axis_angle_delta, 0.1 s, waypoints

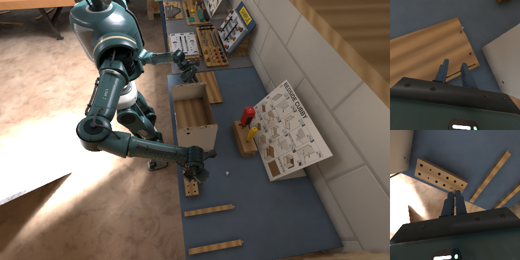R 194 -647 963, 0 0 -100, 48 -88 0, 6. L 413 -93 905, 40 -41 -82, -73 -69 -1, 30. Base. Camera 110 -866 1712, 19 50 -85, 94 -34 1

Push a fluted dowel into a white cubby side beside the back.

right position: 0.1 0.0 10.2; rotation: 0.67 0.74 -0.01 0.2; gripper: 0.0
left position: -0.1 0.0 -0.1; rotation: -0.41 0.90 -0.14 0.3
base: 0.0 0.0 0.0
